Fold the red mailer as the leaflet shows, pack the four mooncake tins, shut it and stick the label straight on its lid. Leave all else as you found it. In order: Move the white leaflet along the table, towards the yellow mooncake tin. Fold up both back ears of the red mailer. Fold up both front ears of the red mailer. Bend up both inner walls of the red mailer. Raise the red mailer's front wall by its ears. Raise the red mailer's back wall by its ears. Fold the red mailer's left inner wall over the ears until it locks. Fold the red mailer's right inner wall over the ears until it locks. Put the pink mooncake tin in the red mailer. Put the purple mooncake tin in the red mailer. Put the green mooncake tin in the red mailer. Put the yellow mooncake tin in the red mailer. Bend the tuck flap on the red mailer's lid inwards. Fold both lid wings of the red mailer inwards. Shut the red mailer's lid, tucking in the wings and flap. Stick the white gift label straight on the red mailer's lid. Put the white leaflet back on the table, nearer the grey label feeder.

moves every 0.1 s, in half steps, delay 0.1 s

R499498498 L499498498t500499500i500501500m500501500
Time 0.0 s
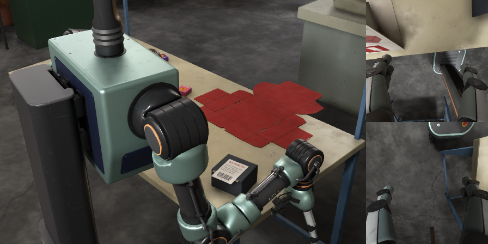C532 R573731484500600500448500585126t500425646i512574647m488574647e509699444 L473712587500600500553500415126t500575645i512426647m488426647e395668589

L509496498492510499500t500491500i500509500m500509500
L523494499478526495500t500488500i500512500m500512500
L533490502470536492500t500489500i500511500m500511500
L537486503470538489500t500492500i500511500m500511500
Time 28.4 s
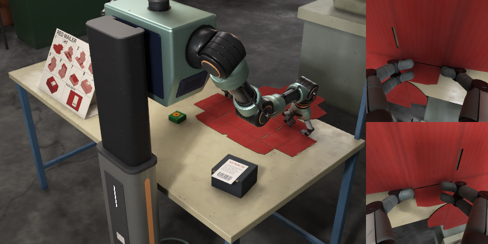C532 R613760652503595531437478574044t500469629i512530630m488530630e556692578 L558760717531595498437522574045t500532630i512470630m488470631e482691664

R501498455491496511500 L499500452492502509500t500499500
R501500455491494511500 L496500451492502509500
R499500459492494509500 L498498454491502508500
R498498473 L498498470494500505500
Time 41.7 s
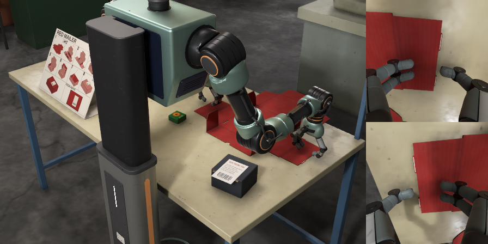C532 R612759608494600506434492574044t500468630i512530630m488530630e554702554 L527759704506600493434509574044t500531629i512470630m488470631e465702654

R493504504 L505502493
R489500509 L508500488
R488498510t500501500 L508498488
R489498509 L508498488
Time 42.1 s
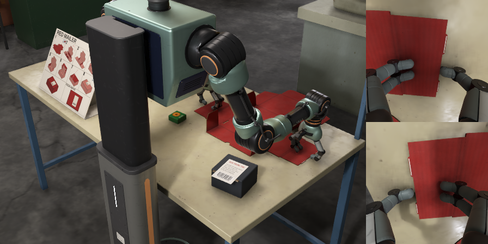C532 R611761609495600506434492574044t500468630i512530630m488530630e553702554 L528761703506600493434509574044t500531629i512470630m488470631e465703653

R491498508 L508496491
R492496506501500502500 L505494493
R492488506503500503500t500505499 L505486493497500497500
R492476506507500505500t500506498 L504476492495500494500t500494499
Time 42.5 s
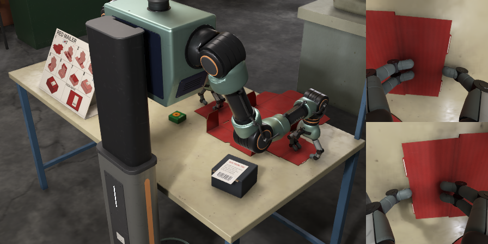C532 R610761610495600506434492575048t500465631i512530630m488530630e552702555 L529761702506600494434508574048t500535631i512470630m488470631e466703652

R492466506508500506500t500508497 L505466491492500494500t500493498
R488462507508500506500t500509497 L508462488492502494500t500491497
R486462514508500506500t500510497 L513462484493502495500t500490497
R481464518 L516462479496500495500t500489496
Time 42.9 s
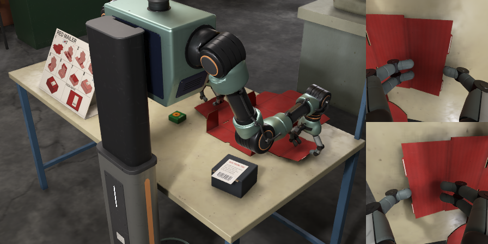C532 R610755611492599510434487574049t500464631i512530630m488530630e554702554 L529755701509599490434513574049t500537631i512470630m488470631e465702653

R478466524t500511496 L521466475t500488496
R473470527500500500500t500512496 L523472471498500501500t500488496
R469476531497500500500 L527478467500500503500t500489498
R469484534497498500500t500509499 L529486466501500502500t500491499
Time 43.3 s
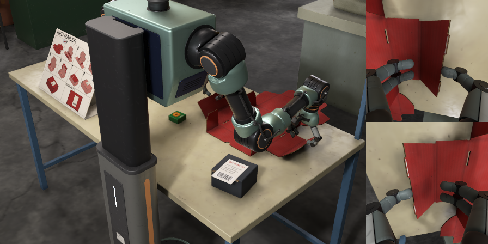C532 R606747615491599511434486574045t500468628i512530630m488530630e552702557 L532747698510599490434514574044t500531628i512470630m488470631e468702652

R467490533497498500500t500506501 L529490466501502502500t500495501
R470494530499500498500t500502503 L527494467501502502500t500498503
R473498527t500499503 L524496470t500501503
R477500522501500502500t500497504 L521498475497500500500t500503504
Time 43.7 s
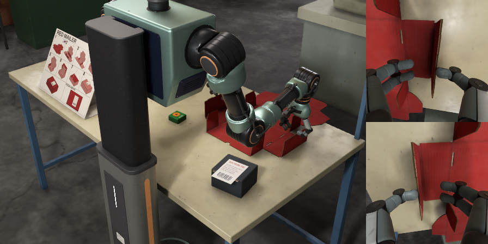C532 R601744621493599509434489574036t500477626i512530630m488530630e547702564 L538744691508599492434512574036t500523626i512470630m488470631e475702645

R492500506t500495504 L505500491t500505503
R510500487500500500500t500494504 L488500510500500500500t500506503
R524504470t500493503 L471504527500500500500t500506503
R534508459503500503500t500493503 L463508536497500497500t500506503
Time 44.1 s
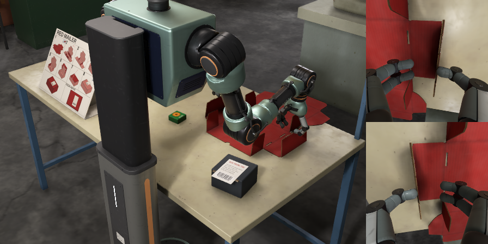C532 R599743623493599509434489574038t500474628i512530630m488530630e546701566 L540743689508599491434512574039t500526628i512470630m488470631e476702644

R535506458504500505500 L462506539495500497500t500505502
R532498463504500505500t500496502 L466498534
R519494476t500500499 L478492521499500498500t500501500
Lt500499499
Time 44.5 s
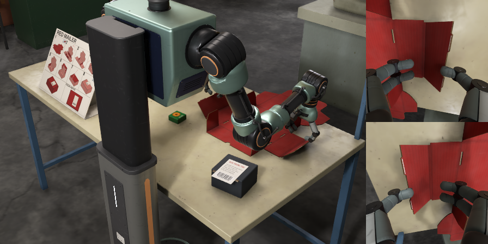C532 R606744616491599510434486574045t500468631i512530630m488530630e553702557 L533744697509599489434514574045t500532631i512470630m488470631e469702652

L496498501
Rt500501499 Lt500499499
hold
hold
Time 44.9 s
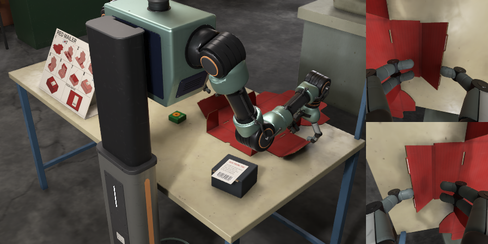C532 R607744614490599511434485574044t500468630i512530630m488530630e554702556 L531743698510599489434515574044t500532630i512470630m488470631e467702653

R500498500 L500498500
R500500500
L500500500
hold
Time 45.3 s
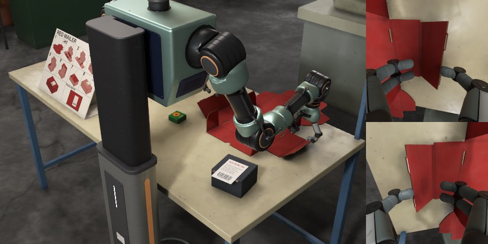C532 R607744614490599511434485574044t500469629i512530630m488530630e554701556 L532743699510599489434515574044t500531630i512470630m488470631e468702653

L499498498
hold
Lt500501502i500498503m500498502
Lt500509509i500489510m500489510
Lt500525516i500473516m500473516
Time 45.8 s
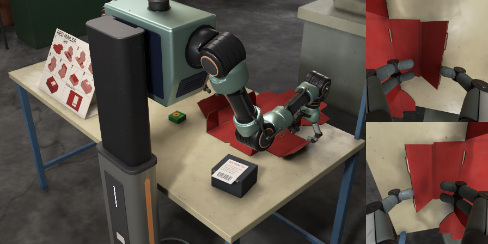C532 R607744614490599511434485574044t500469629i512530630m488530630e554701556 L532744699510599489434515574044t500531630i512470630m488470631e468702653

Lt500533514i500468513m500468513
Lt500529507i500473506m500473506
Lt500518500
Lt500511498i500491499m500490499
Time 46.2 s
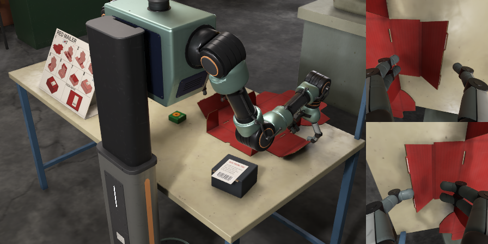C532 R607744614490599511434485574044t500469629i512530630m488530630e554701556 L532744699510599489434515574111t500564647i512436647m488436647e468702653

Li500494500
hold
Lt500501500i500499500
Rt500499502i500502502m500502502
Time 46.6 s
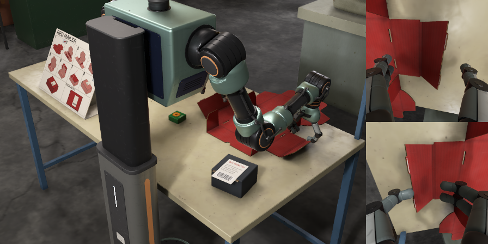C532 R607744614490599511434485574044t500469629i512530630m488530630e554701556 L532744699510599489434515574126t500575645i512425647m488426646e468702653

Rt500491509i500511510m500511510
Rt500474516i500527516m500527516
Rt500467514i500532514m500532514
Rt500471508i500527507m500527507
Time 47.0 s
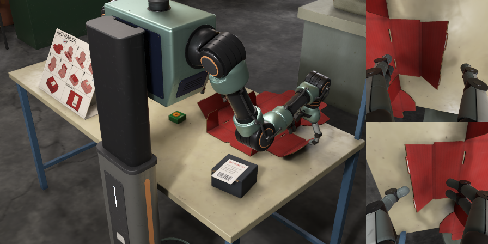C532 R607744614490599511434485574081t500452643i512549644m488549644e554701556 L532744699510599489434515574126t500575645i512426647m488426646e468702653

Rt500482501
Rt500490498i500509499m500509499
Ri500505499m500505499
Rt500497499
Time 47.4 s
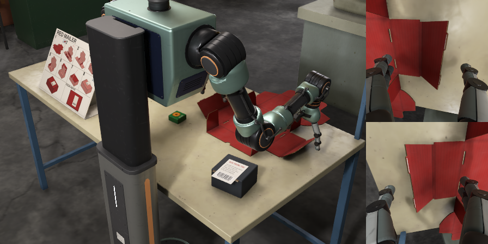C532 R607744614490599511434485574126t500427646i512572647m488572647e554701556 L532744699510599489434515574126t500575645i512426647m488426646e468702653

R497500503508500506500t500510500i500492500m500492500 L503500495491500492500t500491500i500508500m500509500
R489502509522500520500t500513500i500489500m500489500 L508504485478500480500t500487500i500512500m500513500
R484506516533500530500t500512500i500489500m500489500 L512508480470500470500t500488500i500511500m500512500
R482510515536500530500t500508499i500490499m500490499 L513510478466500469500t500491500i500511500m500511500
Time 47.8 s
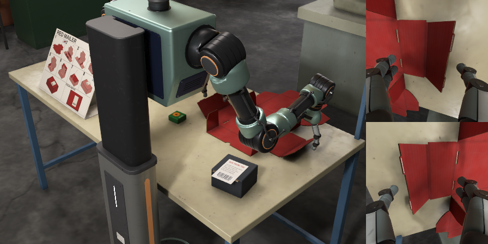C532 R606744616481596521436471571110t500436646i512564647m488564647e556701554 L533744697519596478436529572112t500565646i512436647m488437647e465702656

R482512515533500527500t500506499i500490499m500490499 L516512479467498470500t500494500i500511500m500512500
R480514519528500524500t500505500i500490500m500490500 L518514477474498475500t500494500i500511500m500512500
R478512524520500517500t500502501i500488500m500488500 L519514476482500481500t500494500i500511500m500512500
R476508525511500509500t500493500i500488500m500488500 L522510474489500491500t500502500i500511500m500512500
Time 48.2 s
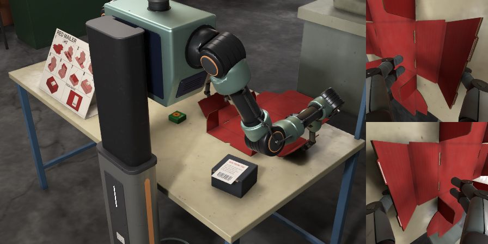C532 R602747620463583541444445562091t500443645i512552647m488552647e560700547 L538747692537583459444555562090t500557646i512449647m488450647e459701660

R477506522t500492500i500489500m500489500 L521504475496500495500t500507500i500511500m500512500
R481504518i500488500m500488500 L516502479i500511500m500512500
R488500510i500488500m500488500 L508502485500500500500i500512500m500512500
Ri500488500m500488500 L502498493501500502500i500512500m500510500
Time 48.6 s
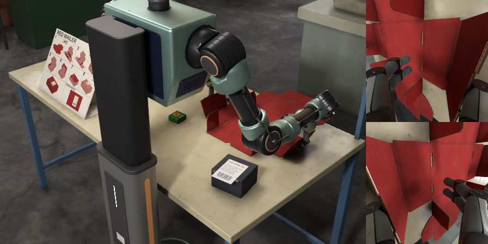C532 R598748625461581544446442561085t500435645i512537647m488537647e558701550 L542749687540581456446559560083t500563646i512462647m488464647e461702658

R496494501497500497500t500514501i500500499m500500499 L500492497504500505500i500505500m500505500
R491484502492500494500t500516501i500502500m500502500 L500482497508500506500i500506500m500504500
R488474505491500492500t500519500i500498499m500498499 L503474495509502508500t500483501i500504499m500504499
R485472507491500492500t500515499i500495499m500495499 L502474490509502508500t500471500i500512497m500512497
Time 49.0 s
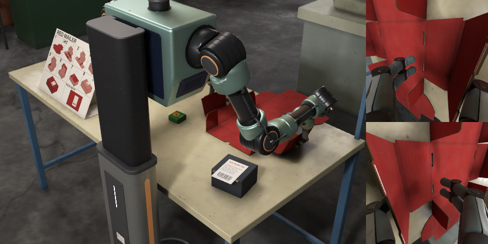C532 R597747625464584540444446563072t500444646i512533646m488533646e556701551 L542747687536584460444554563076t500565645i512471647m488472647e462702656

R485474510491500492500t500514500i500493499m500493499 L505474488509500508500t500460497i500518494m500518494
R482476513492500491500t500513500i500494499m500494499 L508476485509500508500t500464496i500517494m500517494
R485484510495500494500i500496500m500496500 L508484488505502506500t500472495i500516495m500516495
R493498504t500506500i500501500m500501500 L502498493t500482496i500512499m500512499
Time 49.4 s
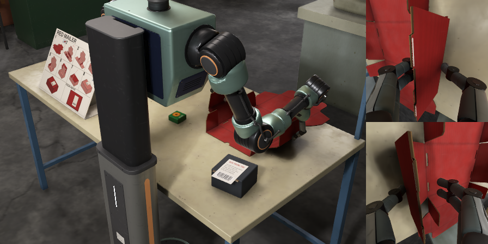C532 R595741627471589534440455566057t500452645i512526645m488526645e553702555 L543741685531589467441545567023t500530644i512489641m488490641e466702653

R505514493504500505500i500502501m500502501 L494516505495500497500t500502503i500482506m500481506
R514528483511500509500 L483530517489500491500t500507505m500474507
R523536471511500509500t500506500i500497500m500497500 L472536526489500491500t500508505i500481504
R529532463t500507500i500495500m500495500 L467532533t500505502m500491501
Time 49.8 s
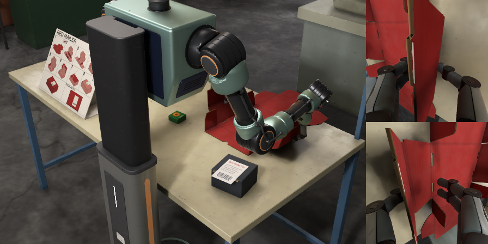C532 R597746625467587537442450565054t500456645i512527646m488527646e554702553 L541746688533587462443550565034t500528646i512478646m488476646e464702655

R522524458499500498500t500507500i500495499m500495499 L462524526503500500500m500499500
R507516452494502492500t500508499i500496499m500496499 L452516511508498504500t500499499
R484508443493502488500t500503500i500504501m500504501 L441508492514498507500t500498499
R463498434489502483500t500504500 L430498470516498510500
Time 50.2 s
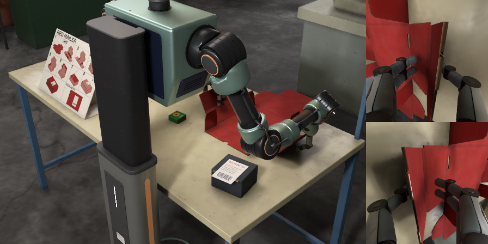C532 R600751616470588536442453566040t500465645i512522645m488522645e557702545 L532751692533588465442548566040t500530647i512473646m488472647e456702658

R449492430487502482500t500504501 L426490458519498510500t500499499m500501500
R445488431487502482500 L425488453520498512500
R447482445495504481500t500504500 L441482451519496505500
R447470471507508481500t500507499i500495499m500495499 L468470449518492490500
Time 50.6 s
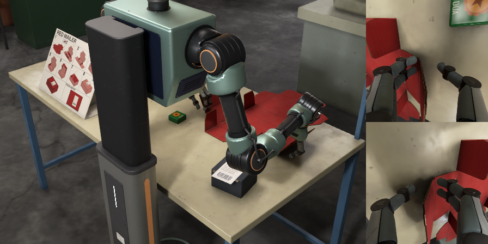C532 R589749601483594529438467571041t500469646i512527647m488527647e545706531 L516749684526594479438533571038t500529645i512473646m488473647e442706648

R446458498520510481500t500516496i500488497m500488497 L495458447518490477500
R443450516529512478500t500501500i500501500m500501500 L511450441518488469500
R445454531535514479500 L524454444516486463500
R451470541539516481500t500493502 L535470448514484460500
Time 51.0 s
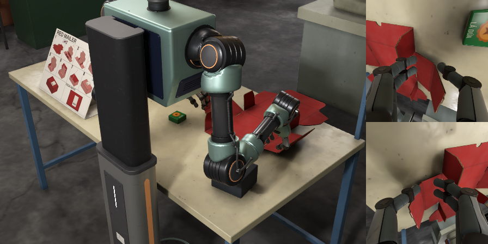C532 R578740602501589545438465570028t500477644i512522646m488522646e528706520 L516740672545589495438535570038t500529645i512473646m488473647e429706632

R456484550540518482500 L543484451514482457500
R460490555541518484500 L547490456512482459500
R471494540531514487500 L532494470508488472500
R485498520516508492500 L515498487505494488500
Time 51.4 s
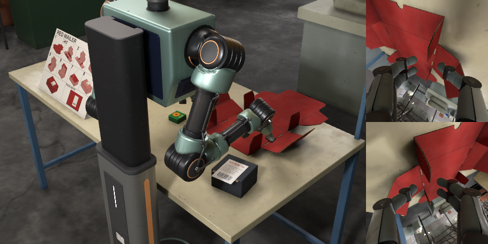C532 R569736613518572567442453566037t500472645i512527646m488527646e500703524 L526736663568572509441547566038t500529645i512473646m488473647e429702604

hold
hold
hold
R498516501500498503500t500505500i500495500m500495500 L499516498499500498500t500495500i500505500m500505500
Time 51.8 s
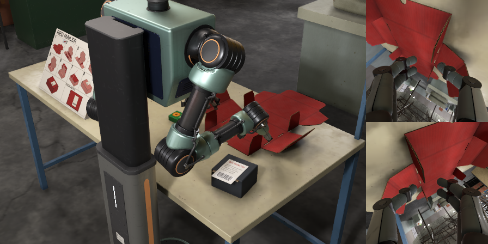C532 R569736615522569569442452566037t500472645i512527646m488527646e492700527 L527736662570570511442547566038t500529645i512473646m488473647e431700598

R498534501 L498534501
R500538503t500505500i500495500m500495500 L498540501500498497500t500495500i500505500m500506500
R498532504t500505500i500495500m500495500 L501534502t500495500i500505500m500506500
R497526503t500505500i500495500m500495500 L500526500t500495500i500505500m500506500
